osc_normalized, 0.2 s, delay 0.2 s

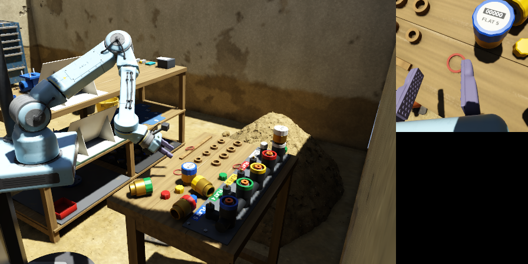R 535 -133 94, 77 -18 -61, -22 -98 0, 53. Base. Camera 341 -1201 674, 25 88 -41, 97 -26 3

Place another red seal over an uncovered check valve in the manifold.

[0.083, -0.013, -0.222, 0.000, 0.000, 0.000, -0.46, 0.000, 0.000, 0.000]
